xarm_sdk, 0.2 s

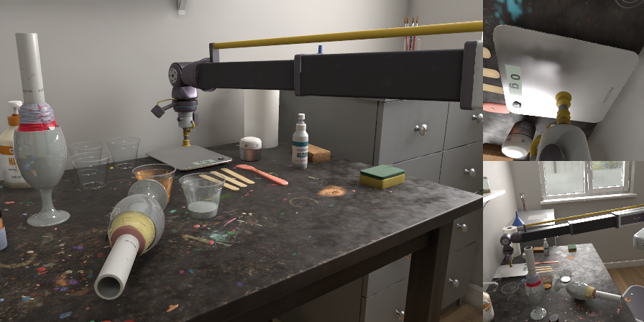R 705 838 47, 0 0 -100, 36 93 0, 40. Camera -441 509 328, 95 14 -27, 15 -99 0
arm.set_servo_cartesian([704.7, 837.8, 47.4, 179.8, 0.2, 159.2])
arm.set_gripper_position(850)

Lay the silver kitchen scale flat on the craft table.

arm.set_servo_cartesian([705.9, 836.5, 42.6, 179.8, 0.2, 159.2])
arm.set_gripper_position(0)
